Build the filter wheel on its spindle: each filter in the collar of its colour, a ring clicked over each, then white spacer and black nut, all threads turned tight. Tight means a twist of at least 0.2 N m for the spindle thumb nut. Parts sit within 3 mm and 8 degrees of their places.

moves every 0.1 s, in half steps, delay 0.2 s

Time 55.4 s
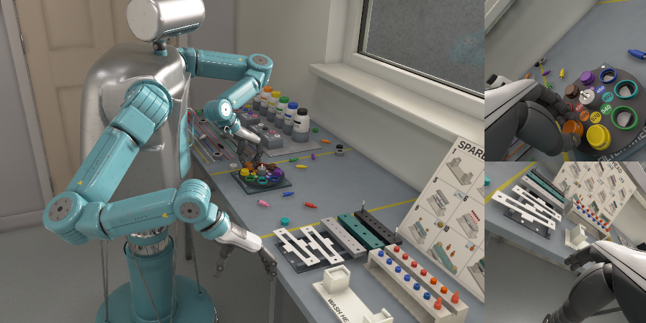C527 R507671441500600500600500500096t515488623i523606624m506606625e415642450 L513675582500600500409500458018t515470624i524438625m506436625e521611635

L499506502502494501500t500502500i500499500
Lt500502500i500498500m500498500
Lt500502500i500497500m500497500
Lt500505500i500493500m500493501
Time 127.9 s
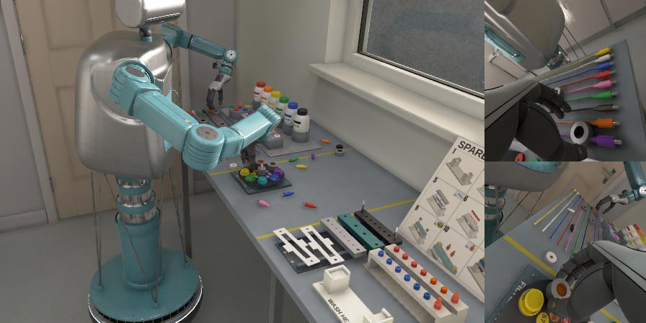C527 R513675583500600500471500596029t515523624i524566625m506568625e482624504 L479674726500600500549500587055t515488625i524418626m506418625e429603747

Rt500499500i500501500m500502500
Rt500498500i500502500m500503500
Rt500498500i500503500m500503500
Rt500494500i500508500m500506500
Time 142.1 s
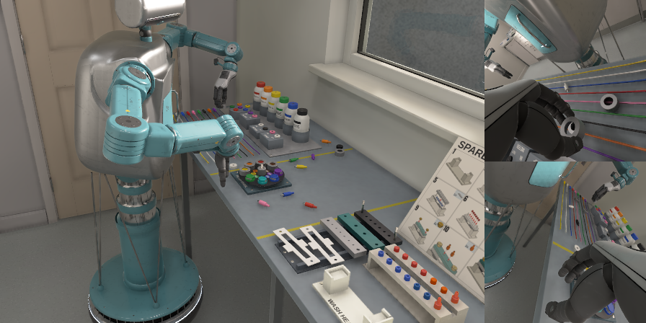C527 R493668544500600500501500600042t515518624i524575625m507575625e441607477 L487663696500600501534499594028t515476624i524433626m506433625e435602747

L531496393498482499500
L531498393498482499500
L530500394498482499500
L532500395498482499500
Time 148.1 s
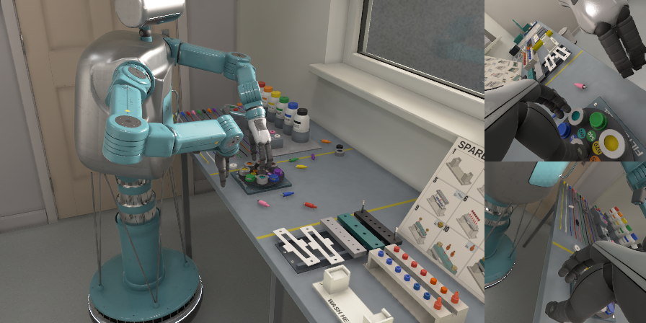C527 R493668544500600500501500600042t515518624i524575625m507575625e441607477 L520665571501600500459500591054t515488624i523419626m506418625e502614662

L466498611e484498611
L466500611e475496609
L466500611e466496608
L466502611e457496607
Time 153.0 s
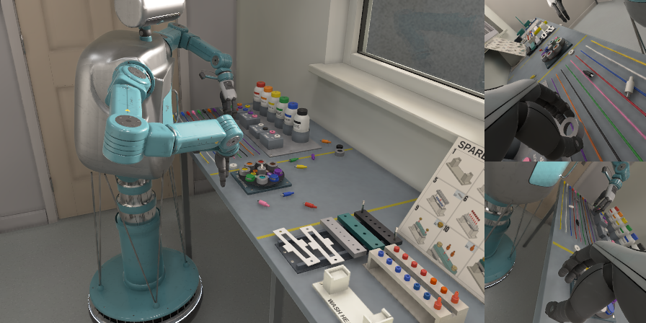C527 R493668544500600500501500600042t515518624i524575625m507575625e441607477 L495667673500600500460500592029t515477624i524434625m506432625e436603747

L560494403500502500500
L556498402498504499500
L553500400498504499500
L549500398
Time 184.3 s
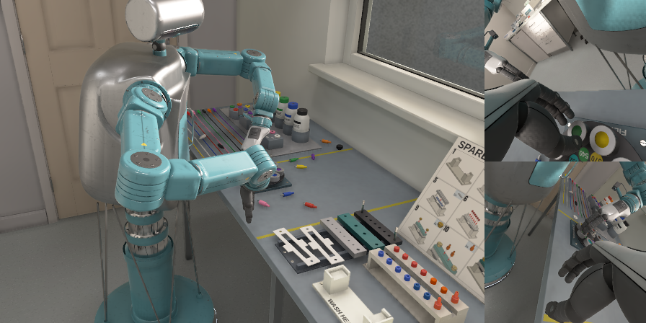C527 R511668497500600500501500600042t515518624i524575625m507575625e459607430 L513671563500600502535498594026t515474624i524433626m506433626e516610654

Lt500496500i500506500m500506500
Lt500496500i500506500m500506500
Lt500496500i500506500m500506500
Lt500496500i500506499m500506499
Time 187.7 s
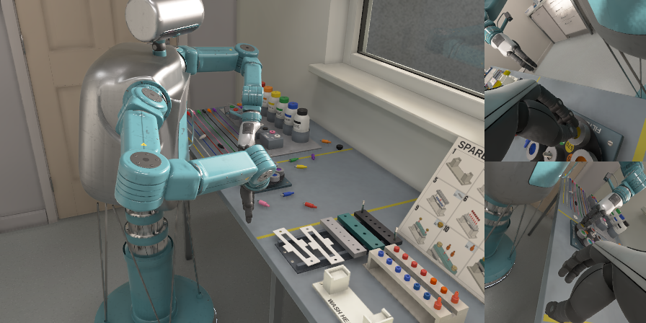C527 R511668497500600500501500600042t515518624i524575625m507575625e459607430 L509672573500600502509498600000t515459624i524450625m506450625e510608666

hold
Li501498501
hold
Li501497501
L503510507
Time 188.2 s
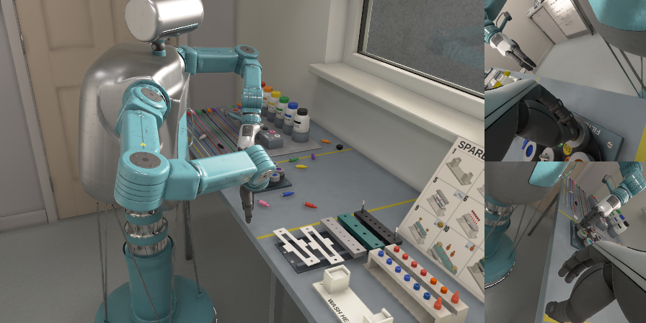C527 R511668497500600500501500600042t515518624i524575625m507575625e459607430 L509673572500600501509499600000t514461625i523454624m506452624e510609665

L503486507
L507476515502492501500
L512478528500480500500t500497499
L516492543500468500500e467488543
L520498548500464500500
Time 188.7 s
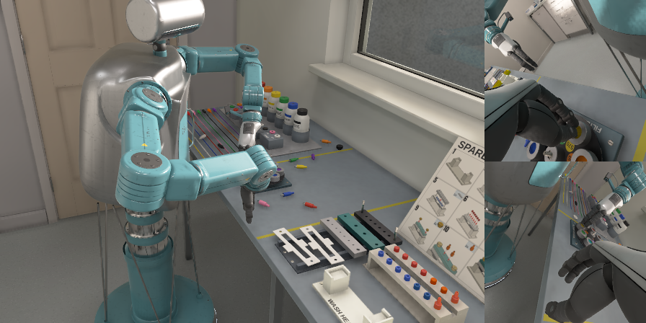C527 R511668497500600500501500600042t515518624i524575625m507575625e459607430 L510670573500600502507498600000t515459624i524450625m506450625e509608667

L515504538500472500500
L507514517i499501500
L502524504
L502534501501500498500
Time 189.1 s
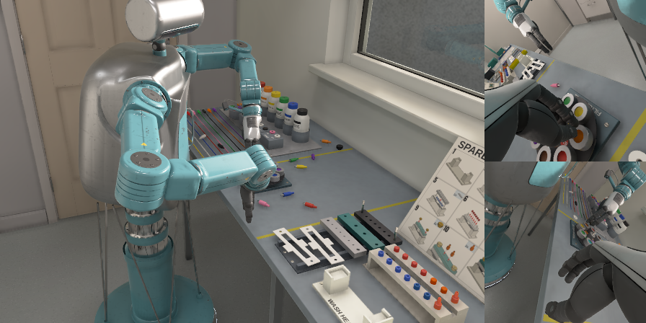C527 R511668498500600500501500600042t515518624i524575625m507575625e459607430 L513669582499600502485498599000t515459624i524450625m506450625e502606675

L500532500
hold
hold
L500526507
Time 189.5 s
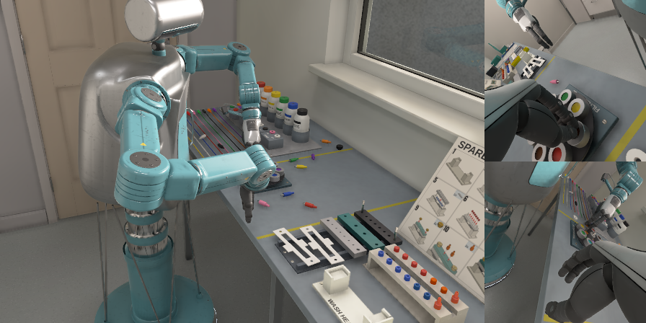C527 R511668497501600500501500600042t515518624i524575625m507575625e459607430 L514673582501600501484499599000t514460624i523453624m506452624e502609675

hold
L500522507i501497501
L500500507t500496499
L503478510503498502500
L519476511500486500500
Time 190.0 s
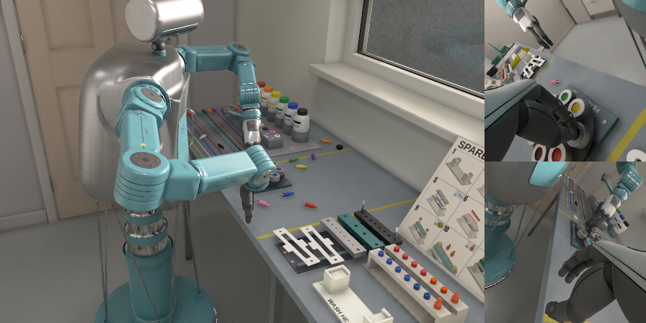C527 R511668497500600500501500600042t515518624i524575625m507575625e459607430 L514673582500600501484499599000t514461624i523453624m506451624e502609675

L536484515500472500500
L545496519500464500500
L547500520500466500500i500501500
L530510513500478500500e497502500
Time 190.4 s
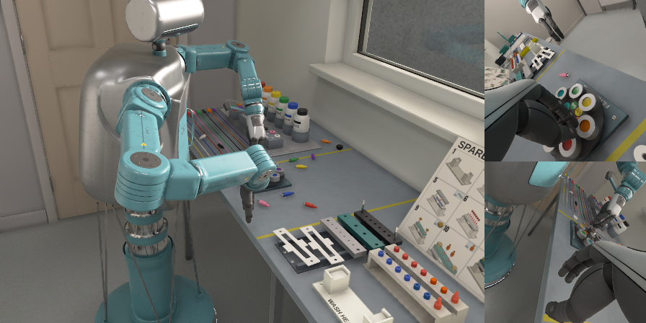C527 R511668497500600500501500600042t515518624i524575625m507575625e459607430 L519669585499600502470498596000t514459624i524450625m506450625e501607677

L512518504
L501530498
L500538500
L498530503
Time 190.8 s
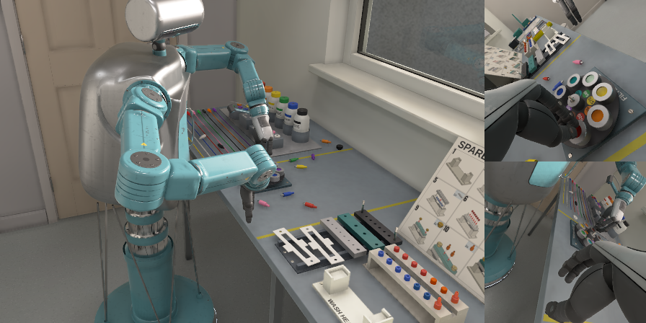C527 R511668497500600500501500600042t515518624i524575625m507575625e459607430 L524672587499600502458498591000t514459624i524451625m506450625e500608678

L498528506
hold
hold
L497500508i501497501
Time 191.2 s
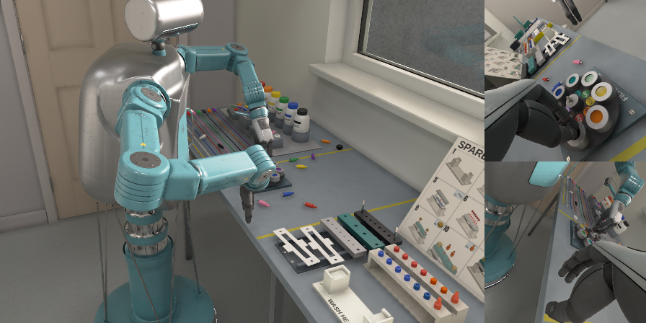C527 R511668497501600500501500600042t515518624i524575625m507575625e459607430 L524673585500600500458500591000t513461625i523454624m506452624e500610677

L504478505504498501500
L536474486503486500500
L566484473500474500500
L553504476500480500500e527502472
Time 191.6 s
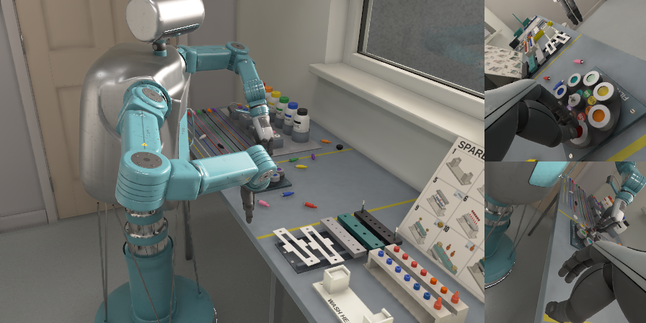C527 R511668498500600500501500600042t515518624i524575625m507575625e459607430 L525670586499600502457498590000t514460624i524451625m506450624e500609677

L521520490e512506486
L503532500e502516494
L499536502e498520499
L498530503e498514499
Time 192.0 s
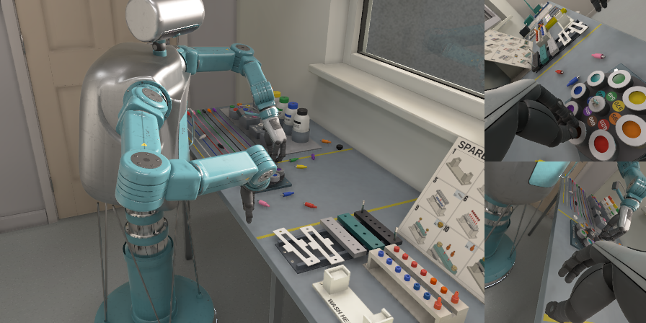C527 R511668497500600500501500600042t515518624i524575625m507575625e459607430 L534672582499600502447498585000t514460624i524451625m506450625e505609672

L498530506
hold
hold
L497500508
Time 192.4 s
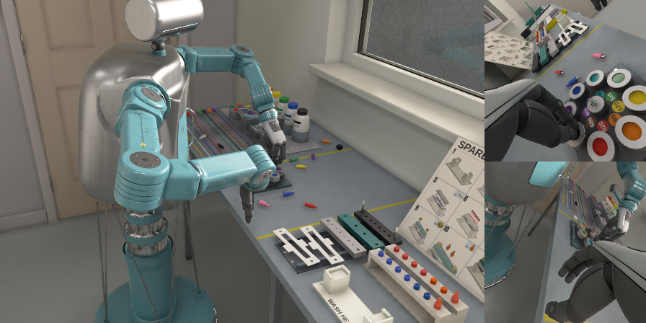C527 R511668497501600500501500600042t515518624i524575625m507575625e459607430 L534673581500600500447500585000t513461625i523454624m506452624e505610671

L500478503t500497498
L514474466
L524484434
L521504446
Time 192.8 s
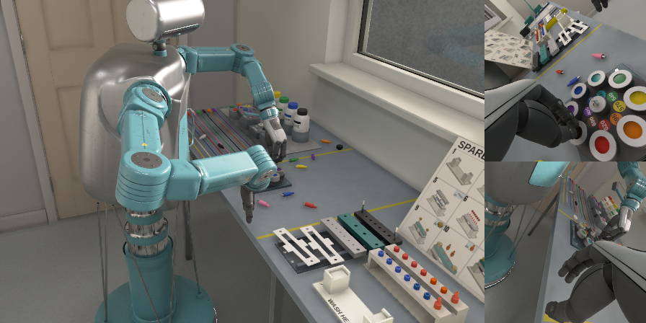C527 R511668498500600500501500600042t515518624i524575625m507575625e459607430 L534670581499600502447498585000t514460624i524451625m506451624e505609672

L510518478
L501532498
L499538502
L498532503
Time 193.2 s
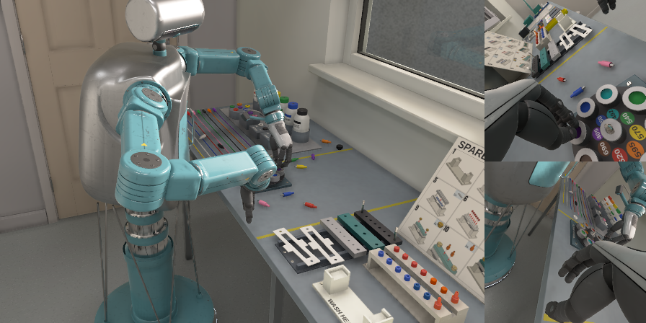C527 R511668497500600500501500600042t515518624i524575625m507575625e459607430 L537672572499600502447498585000t514460623i524451625m506451624e511610663

L498530506e499506502
hold
hold
L497500508
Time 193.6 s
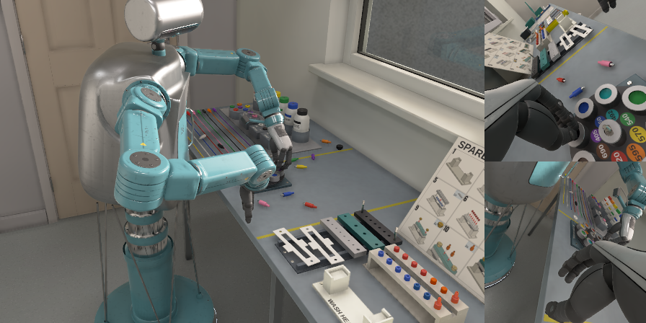C527 R511668497501600500501500600042t515518624i524575625m507575625e459607430 L538673571500600500447500585000t513462624i522455623m506452623e511611662

L495478504
L482474466
L471484433
L477504445
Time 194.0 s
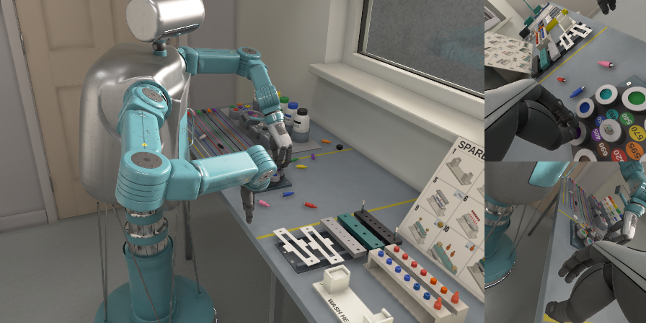C527 R511668498500600500501500600042t515518624i524575625m507575625e459607430 L537670572499600502447498585000t513461623i524452625m506451624e511610663

L492518480
L500532500t499497500
L499538502
L499532502
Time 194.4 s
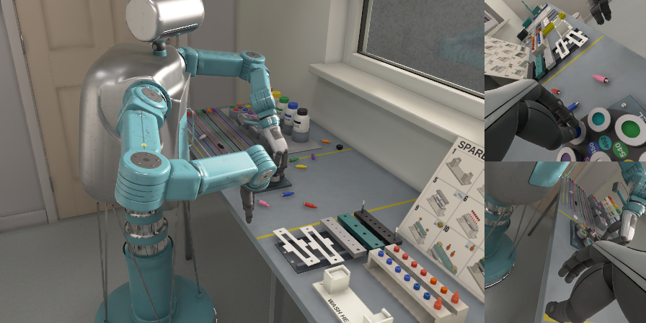C527 R511668497500600500501500600042t515518624i524575625m507575625e459607430 L533672563499600502447498585000t513460623i524451625m506451624e515612655

Lt501492498i499500500m500502500
Lt502486495i499501499m500503499
Lm500503499
hold
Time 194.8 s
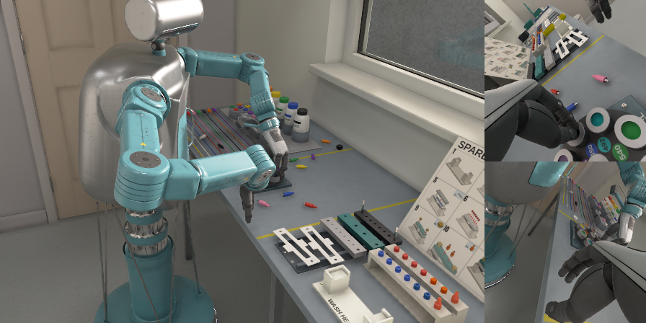C527 R511668497501600500501500600042t515518624i524575625m507575625e459607430 L533673562500600500447500585000t513461624i522455623m506452623e515614655

L499512509t503487496i500501500m500503499e500496500
L499488509e502480504
L478474497t502491497i500501500m500502499
L443476477t501498499i500499500m500500501
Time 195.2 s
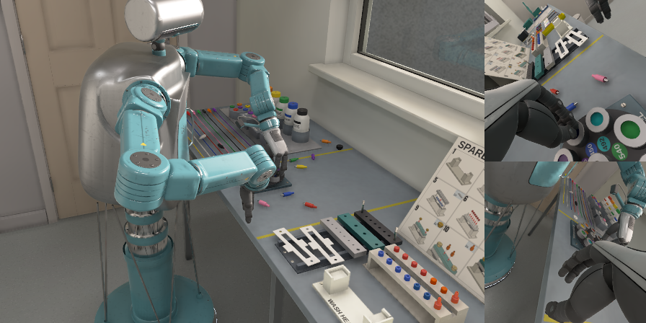C527 R511668497500600500501500600042t515518624i524575625m507575625e459607430 L533673563499600502447498585000t514459624i523453624m506451624e515613655

L436494472i500499500
L464512485t501498499
L491526496m500501499
L500538500
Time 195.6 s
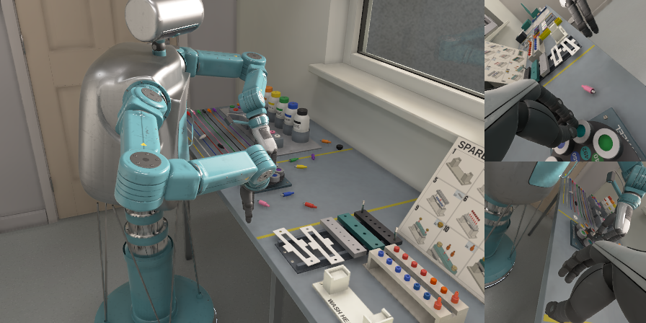C527 R511668497500600500501500600042t515518624i524575625m507575625e459607430 L524670559499600502447498585000t514459624i523451625m506450625e516612652

L500534500i500501500
L499530504
Lm500498502
hold
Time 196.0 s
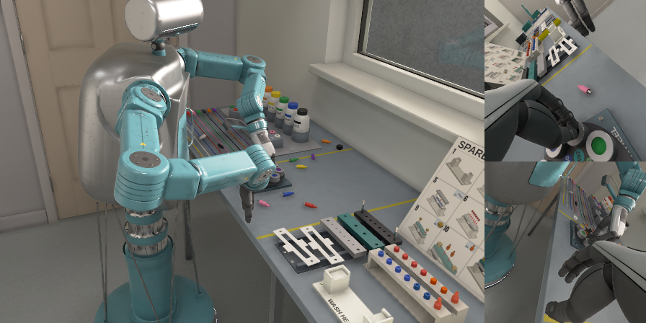C527 R511668497501600500501500600042t515518624i524575625m507575625e459607430 L523673558500600501447500585000t514461624i523454623m506453623e516615651

Lt501496499
L497524508i501496501
L497506508
L498484506m500498501e503480502
L499456504i501498501e505464503
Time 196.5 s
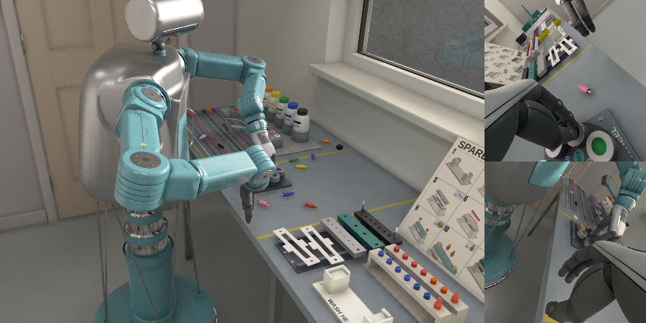C527 R511668497500600500501500600042t515518624i524575625m507575625e459607430 L523673558500600501447499585000t514461624i523454623m506452624e516615651

L500434503e505454503
L500454500
L501482498i500501500
hold
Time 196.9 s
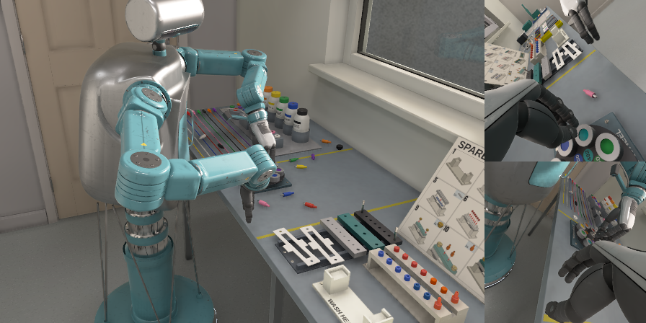C527 R511668498500600500501500600042t515518624i524575625m507575625e459607430 L523664559499600502447498585000t514460624i524450625m506450625e516609652

Lm500501500
Lt500497499i499501500
Rt500499501i500502501m500499500
Rt500493501i499508502m499490495
Rt500484501i496519501m498477480
Rt500475499i494521499m499471461
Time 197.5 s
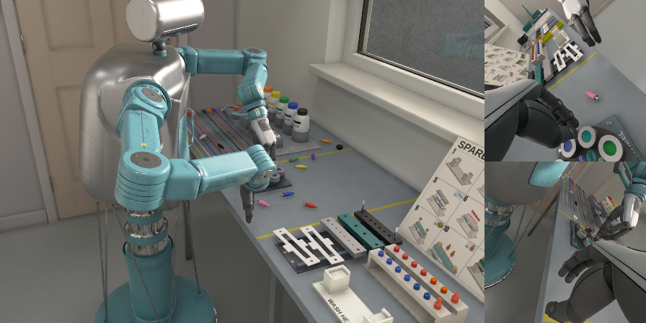C527 R511668497500600500501500600043t515518624i524576625m507575625e459607430 L523663559499600502447498585000t514460624i524451625m506450625e517608652

Ri494517498m501480457
Rt500487498i495509498m501493473
Rt500493498i497507498m501499489
Rm500500496
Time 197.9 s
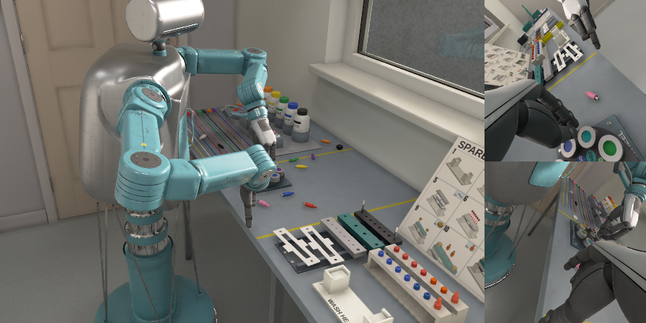C527 R511668497500600500501500600062t515495625i518599626m505544587e459607430 L523663559499600502447498585000t514460624i523451625m506450625e517608652

hold
hold
R510502517500506500500t500510502i500495502 L513502516500496500500t500499500i500499500m501499500
R524502539500512500500t500515501i500489502 L528504537500490500500t499509501i502487502m501488501
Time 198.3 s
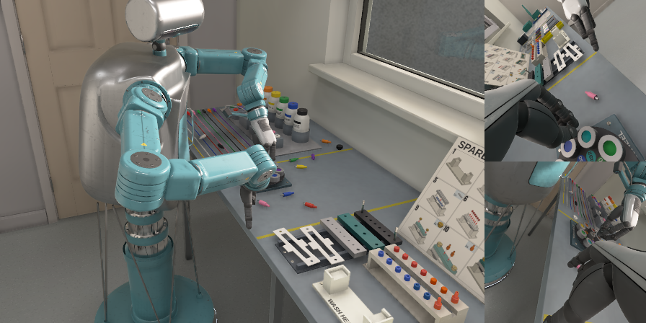C527 R511668497500600500501500600071t515488623i515606624m506544575e459607430 L523663559499600502447498585000t514460624i523451625m506450625e517608652

R539504566500520500500t500515498i500489501 L547506562498484499500t499520501i502478501m501477501
R550506586500528500500t500511493i500489498 L560506578498480499500t500522500i501474501m500479500
R550508599500534500500t500511486i500489491 L567506589500478500500i499484499m500485500
R547508601500536500500t501510485i501487484 L569508590500478500500e463490557
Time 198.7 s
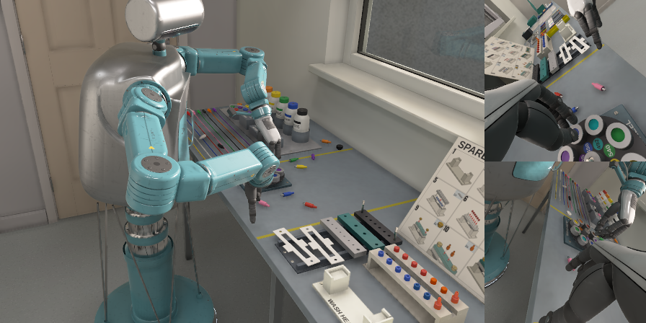C527 R516668505500600500509500600052t515502624i515595626m506544574e465610432 L529663566499600501442498581014t514468625i525439627m507439626e514608658

R540506604501536498500t500505491i501489485 L567508589498478499500i499499499
R533506606501538498500t500505495i500497493 L567506589498478499500t501501500
R524508609500538500500t500504498i500497497 L567506589500478500500
R514510610500540500500t500501500i500499500 L567508589500478500500
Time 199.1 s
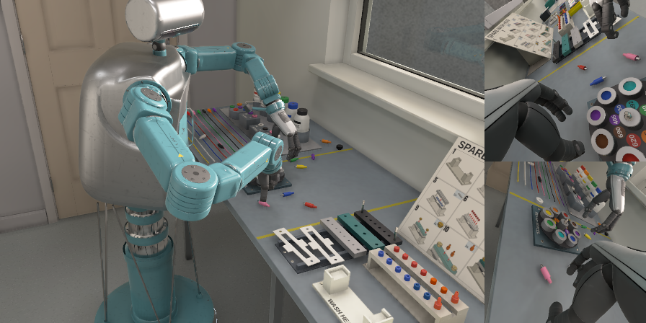C527 R526670525500600500533500594032t516515609i516579610m506544574e483619441 L543665584499600501430499571043t514483624i524424626m507424626e506607671

R502510609501540498500t500501499i500499499e566544590 L569508587501478498500
R492508606501540498500i500499499e558544599 L565508585501478498500
R478506604500540500500 L554506569501482498500
R467508604500540500500 L538508551498488499500
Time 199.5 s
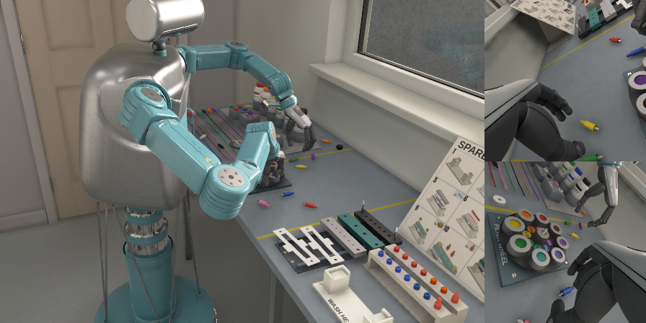C527 R530672548500600500558500582028t516517607i516577608m506544574e498629458 L558667602499600500419499559044t515483624i524424626m507424626e500607678

R454508600501540498500 L520506527
R443508595501538498500 L508502510501498498500
R432508587500536500500
R425508582500534500500
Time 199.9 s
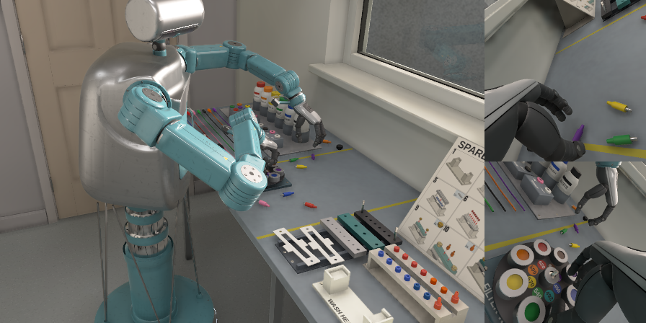C527 R524673570500600500578500562027t516518606i516576607m506544574e507639482 L567668613500600499414500551044t515483624i524424626m507424626e498607679

R439506562500524500500e486520600
R467502530500512500500
R491502506
hold
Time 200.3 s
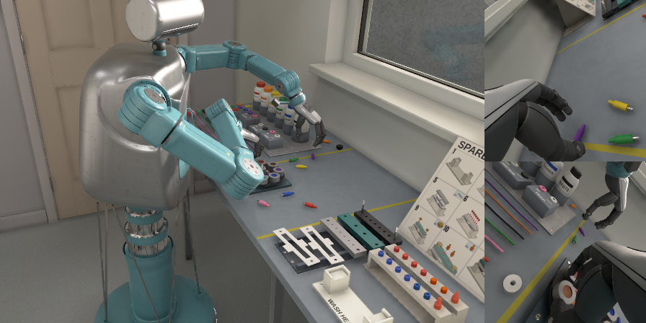C527 R510675587500600500591500542027t516518606i516576607m506544574e506647508 L567668613500600500414500551044t515483624i524424626m507424626e498607679

hold
hold
hold
hold
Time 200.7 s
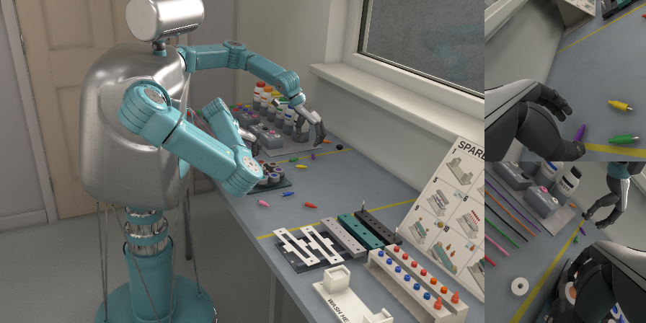C527 R509675588500600500591500541027t516518606i516576607m506544574e506647509 L567668613500600500414500551044t515483624i524424626m507424626e498607679

R502498501
R500498503
hold
hold
hold
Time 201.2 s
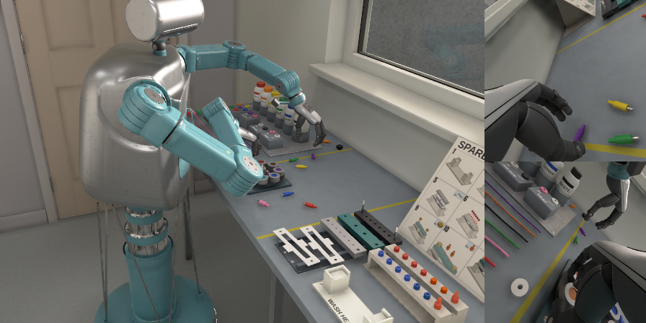C527 R509675588500600500591500541027t516518606i516576607m506544574e506647509 L567668613500600500414500551044t515483624i524424626m507424626e498607679

B496503500
B486510500
R497500500 B476517500
B471521500
B474518500
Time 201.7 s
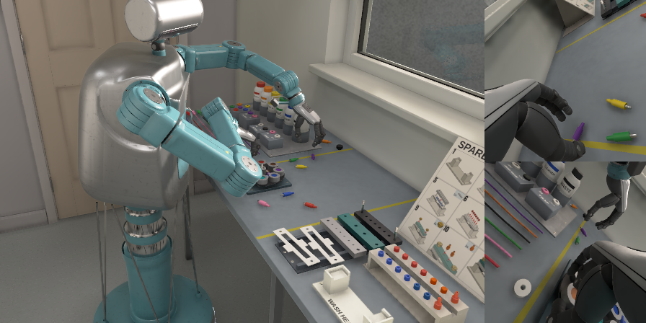C527 R507675589499600501591500541027t516518606i516576607m506544574e503647511 L565668614500600500414500551044t515483624i524424626m507424626e496607681

B486510500
hold
R505502496500500500500
R503500500
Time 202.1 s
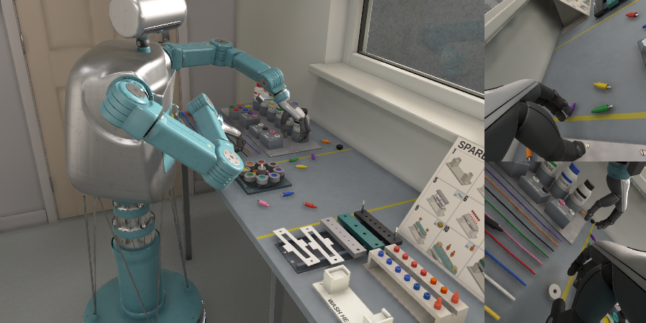C527 R496675597500600500591500541027t516518606i516576607m506544574e493647518 L554668623501600500414501551044t515483624i524424626m507424626e486607688

hold
hold
hold
hold
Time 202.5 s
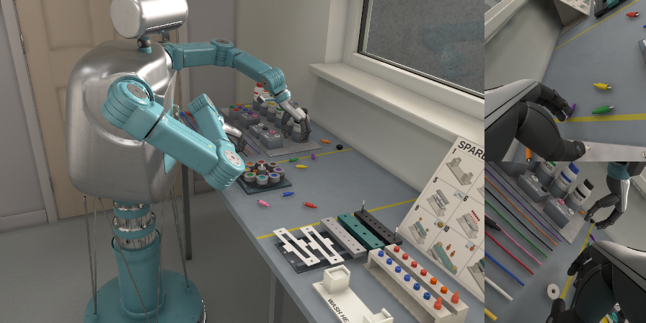C527 R497675597500600500591500541027t516518606i516576607m506544574e494647518 L555668622500600500414500551044t515483624i524424626m507424626e486607688

hold
R506510499
R511518498
R514524498500498500500
R511524498
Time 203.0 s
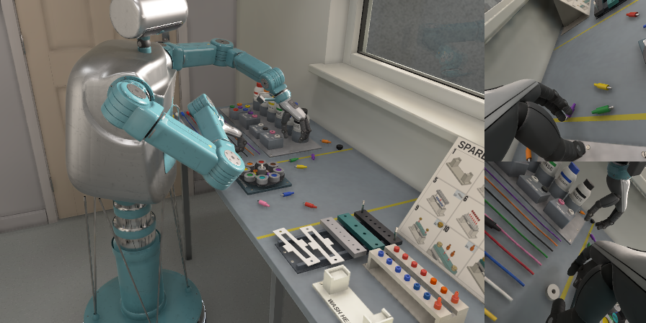C527 R497675597500600500591500541027t516518606i516576607m506544574e494647518 L555668622500600500414500551044t515483624i524424626m507424626e486607688

R507516500
R503506500
hold
hold
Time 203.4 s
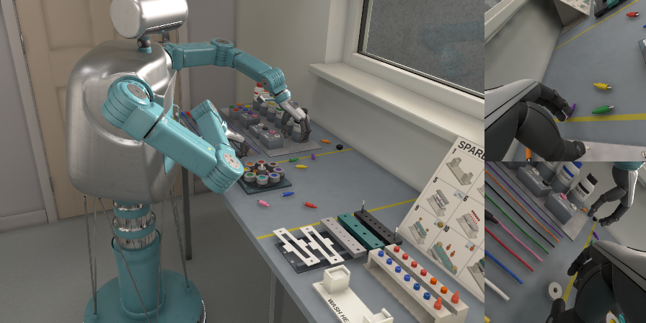C527 R500680596500600500591500542027t516518606i516576607m506544574e493648516 L555668622500600500414500551044t515483624i524424626m507424626e486607688

R502520501t500501500
R502538501t500502500i500497500m500500499
R500536500i500498500m501500500
R500522500
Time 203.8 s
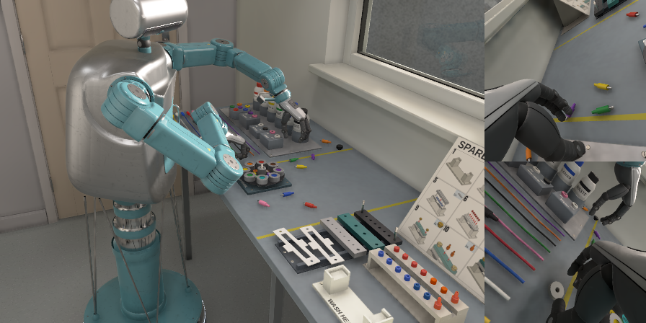C527 R500683596500600500591500542026t516519606i516576607m506544574e492648515 L555668622500600500414500551044t515483624i524424626m507424626e486607688

R500510500t501504499i501497499m500500498
Rt501499500i500499500m499500500
R500500500t500501500i500497500m500500499
Rt500499501i499501501m500500501
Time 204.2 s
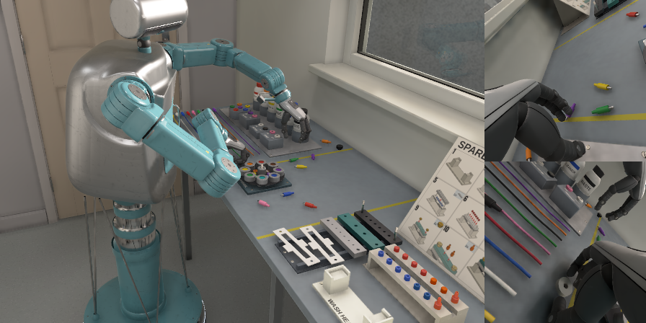C527 R500687596500600500591500542022t516521606i517572607m506544573e491650514 L555668622500600500414500551044t515483624i524424626m507424626e486607688

Rm500500501
Rt501503500i501495500
R500502500t501505500i501495500
Ri501495500
Rt500503500i500495500
Rt500502500i500495500
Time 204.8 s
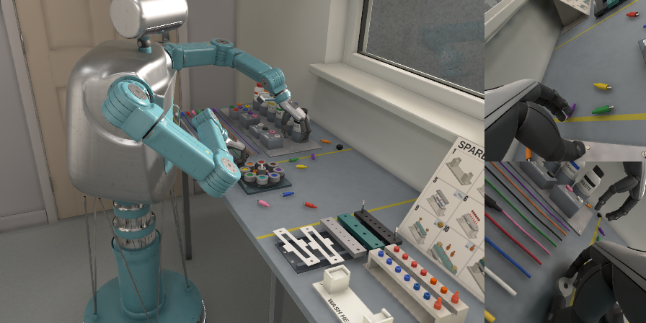C527 R500687596500600500591500542018t517523607i517569608m506543574e491650514 L555668622500600500414500551044t515483624i524424626m507424626e486607688

Rt500502500i500495500
Rt500499500i500499500
Rt500501499i500498499m500500499
Rt500504498i501496498m500500497
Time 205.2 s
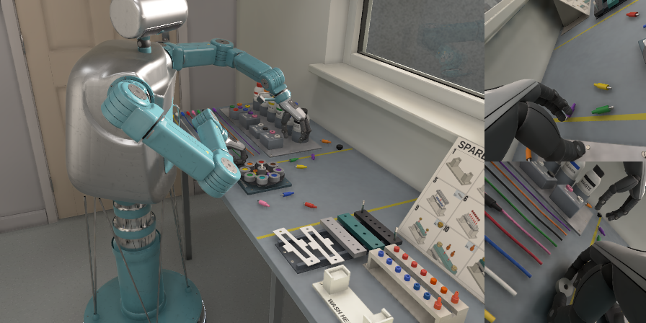C527 R500687596500600500591500542013t517526607i518564608m506543574e491650514 L555668622500600500414500551044t515483624i524424626m507424626e486607688

hold
Ri501496498m500500497
Rt501505498i501493497m500500497
Rm500500497
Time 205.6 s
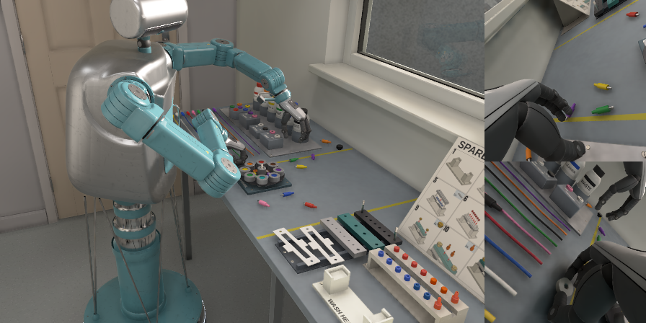C527 R500687596500600500591500542011t517527606i518564608m506543571e491650514 L555668622500600500414500551044t515483624i524424626m507424626e486607688

Rm500500497
Rt499503499i501494498m500500497
R500498500t499501499i501496499m500500497
R500480500m500501498
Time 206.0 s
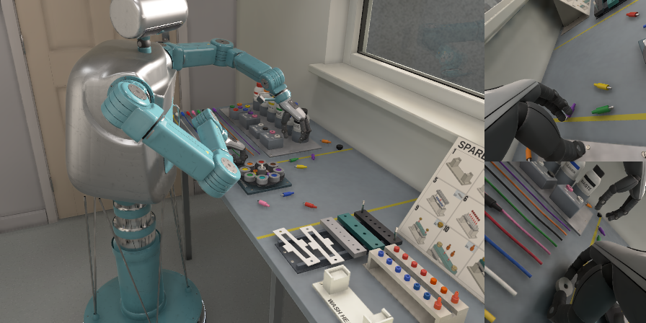C527 R500687596500600500591500542011t518528606i518564608m506544568e491650514 L555668622500600500414500551044t515483624i524424626m507424626e486607688

R504458498m500501500e515480506
R515434486e526468498
R529422472
R552436451i500495498
